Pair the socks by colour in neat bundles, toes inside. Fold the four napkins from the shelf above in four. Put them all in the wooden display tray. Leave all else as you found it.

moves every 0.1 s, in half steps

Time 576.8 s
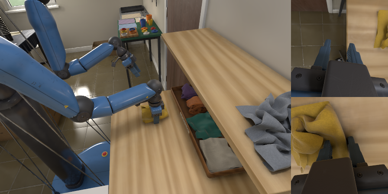C541 R499668395499600507520507402032e432597350 L476636464547588497496499400038e378603435

R498506512506498503500
R498506512508500503490
R498506512508500501500
R498506512508500501492
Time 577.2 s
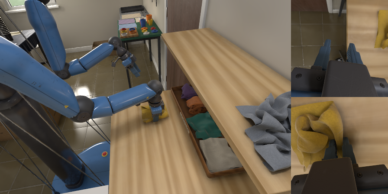C541 R498668397498599511520511403012e432597350 L476636464547588497496499400038e378603435

R496506514508500501492
R496508514506500501494
R496508512504498503494
R496508512502498502494
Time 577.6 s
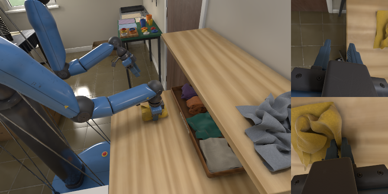C541 R498667398497599513520513403012e432597350 L477636464547588498496500400038e378603435

R497508510502500500500
hold
R499508504502500502495
R499508504502500502495
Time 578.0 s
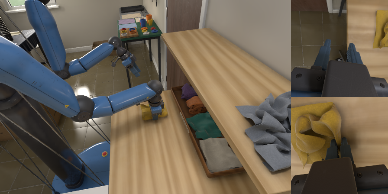C541 R498668398497599513520513403010e432597350 L476636464547588497496499400038e378603435

R499508504502498500495
hold
hold
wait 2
R499504504
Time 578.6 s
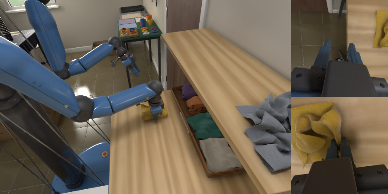C541 R498668398497599513521514403010e432597350 L476636464547588497496499400038e378603435

R499502504
hold
R498502500
hold
